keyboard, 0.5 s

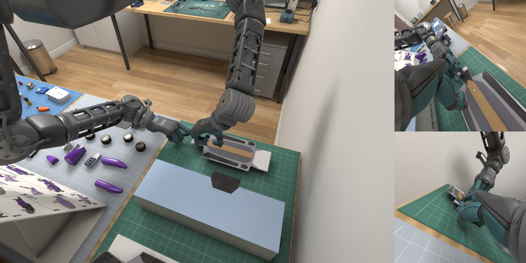R -72 611 502, 44 88 -18, 81 -47 -34, 0, tips 33 78 95, 29 111 121, 6 40 64, -10 38 58. L 27 560 452, 12 99 -7, 88 -14 -45, 15, tips 17 -26 106, 17 -68 107, 6 -44 74, -10 -40 66. Base. Camera 1470, -2 74 67, 100 2 0

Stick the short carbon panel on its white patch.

R> a5 w3 L> x1
